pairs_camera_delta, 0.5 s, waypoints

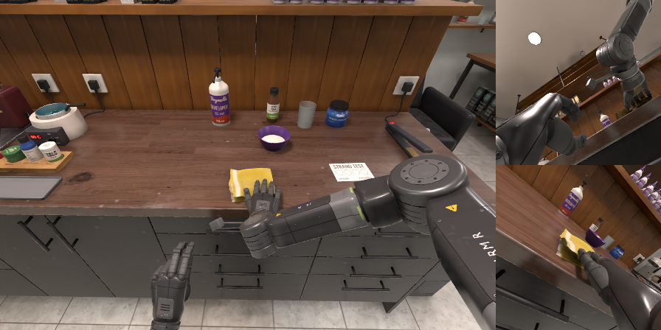R 32 150 714, 5 49 87, 12 -87 48, 30, tips 56 104 74, 27 144 97, 4 153 102, -18 144 98, -40 123 85. L -142 220 578, 12 -54 83, -2 84 54, 30, tips 11 -28 124, 21 -75 126, 4 -73 126, -10 -43 56, -22 -42 51. Base. Head 0 39. Camera 1445, 0 -77 -64

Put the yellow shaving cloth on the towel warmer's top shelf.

R: position x=+11 y=+1 z=+3 rotation rx=-0.1 ry=-5.0 rz=-4.1 grip=-1 index index_x=+0 index_y=+0 index_z=+0 middle middle_x=+0 middle_y=+0 middle_z=+0 ring ring_x=+0 ring_y=+0 ring_z=+0 little little_x=+0 little_y=+0 little_z=+1 | L: position x=+0 y=+0 z=+0 grip=+1 thumb thumb_x=+0 thumb_y=+0 thumb_z=+0 index index_x=+0 index_y=+0 index_z=+0 middle middle_x=+0 middle_y=+0 middle_z=+0 ring ring_x=+0 ring_y=+0 ring_z=+0 little little_x=+0 little_y=+0 little_z=+1 | base forward=+0 left=+0 turn_left=+0.0 | head pan=+0.1 tilt=-0.1
